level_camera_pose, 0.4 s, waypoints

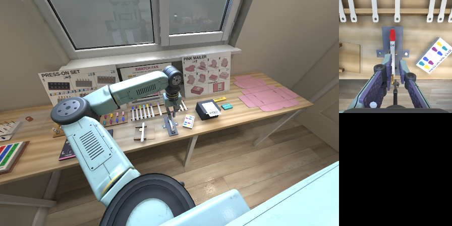R 13 493 434, 0 100 0, 97 0 26, 14. Base. Camera 590, 0 74 67, 100 0 0
R503623358500600500597500526014 B500500500

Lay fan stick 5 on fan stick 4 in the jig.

R513626392500600500596500526014
